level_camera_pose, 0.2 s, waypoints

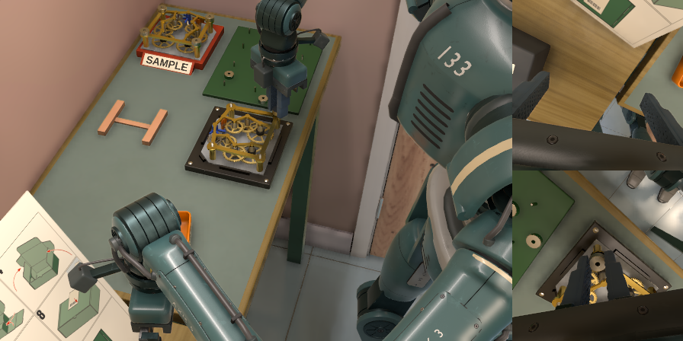R 54 871 973, 3 100 -1, 60 -2 -80, 18. L -113 803 464, 0 100 0, 3 0 100, 110. Base. Camera 940, 1 73 68, 100 -1 0
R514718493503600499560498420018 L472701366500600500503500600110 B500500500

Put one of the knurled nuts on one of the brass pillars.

R514719493503600499532498405000
